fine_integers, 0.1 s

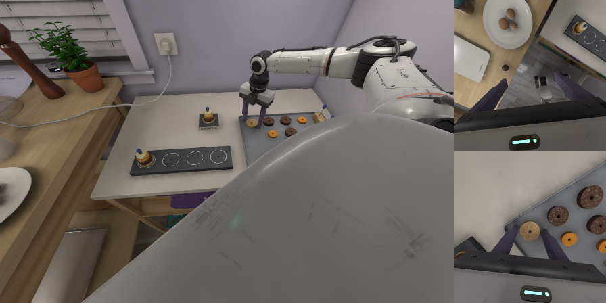R 455 -500 18, 0 0 -100, -98 -22 0, 65. L 428 241 317, 0 0 -100, 0 -100 0, 128. Base. Head -42 53. Camera 125 -50 516, 45 -40 -80, -67 -74 0
45461,-49955,1771,-24523,19613,56,6488,42753,24143,31697,31403,17,-8,12800,0,0,0,-7333,9249

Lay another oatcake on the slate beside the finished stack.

45455,-49967,1800,-24515,19621,45,4770,42752,24143,31703,31403,17,-6,12800,-10,-2,0,-7314,9249
